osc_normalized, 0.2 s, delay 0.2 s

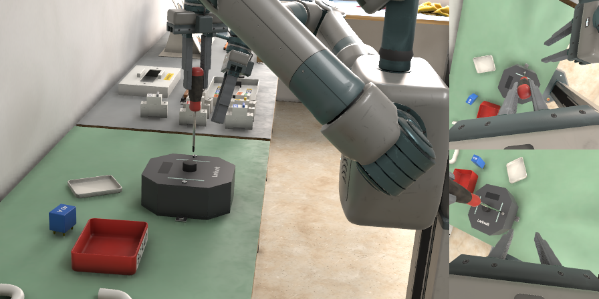R 419 -298 980, 22 34 -91, 18 -93 -31, 58. L 464 -177 1098, 0 0 -100, -86 -51 0, 28. Base. Camera 276 1380 1512, 7 -94 -34, -99 -9 5

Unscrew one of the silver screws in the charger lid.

[0.000, 0.000, 0.000, 0.000, 0.000, 0.000, 0.09, -0.003, 0.000, -0.007, -0.003, 0.002, -0.638, 1.00, 0.000, 0.000, 0.000]
